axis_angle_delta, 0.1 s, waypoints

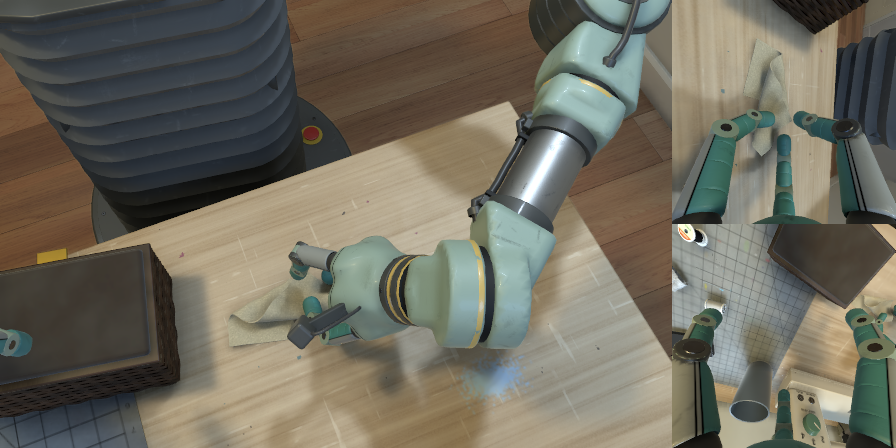R 593 -145 229, 0 0 -100, 0 100 0, 142, tips 0 -82 147, 71 41 147, -71 41 147. L 453 120 33, -44 -47 -77, -53 -56 64, 25, tips 0 21 146, 18 -10 146, -18 -10 146. Camera 705 99 691, -43 8 -90, 22 97 -2

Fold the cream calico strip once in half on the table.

right position: 0.0 0.0 0.0; rotation: 0.48 -0.85 0.22 0.1
left position: 0.1 0.0 -1.2; gripper: 2.6; thumb: 0.0 0.0 0.0; index: 0.1 0.0 0.0; middle: -0.1 0.0 0.0
